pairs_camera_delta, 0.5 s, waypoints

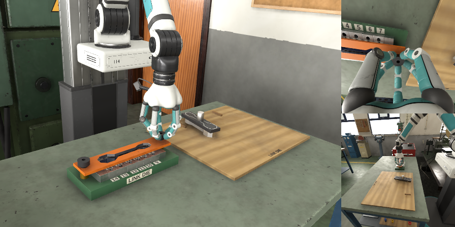R -27 56 888, -6 93 36, 100 8 -3, 24, tips 0 -20 146, 19 -6 145, 12 17 145, -11 16 145, -19 -6 145. Base. Camera 457, 6 -93 -36

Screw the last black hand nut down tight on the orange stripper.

position x=+0 y=-1 z=+1 rotation rx=-3.4 ry=+54.9 rz=+21.4 grip=-15 thumb thumb_x=+0 thumb_y=+10 thumb_z=-5 index index_x=-11 index_y=+3 index_z=-6 middle middle_x=-6 middle_y=-10 middle_z=-6 ring ring_x=+7 ring_y=-9 ring_z=-6 little little_x=+11 little_y=+4 little_z=-6 | base forward=+0 left=+0 turn_left=+0.0
